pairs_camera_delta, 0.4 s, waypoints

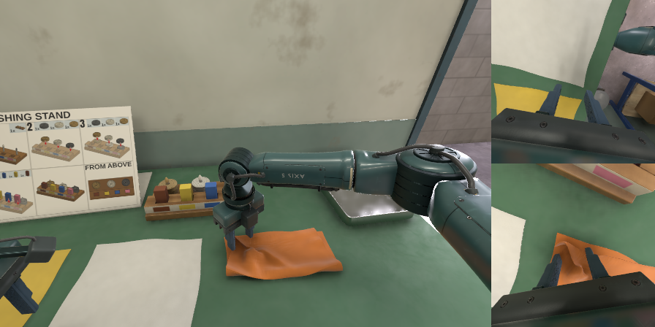R -12 182 549, 1 85 53, 76 -36 55, 46. L -333 234 321, -1 86 51, 11 51 -86, 44. Base. Head -6 31. Camera 467, 0 -85 -52

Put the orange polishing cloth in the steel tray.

R: position x=+8 y=-25 z=-23 rotation rx=-0.3 ry=-4.2 rz=-2.5 | L: position x=+0 y=+0 z=+0 | head pan=+0.0 tilt=+0.1
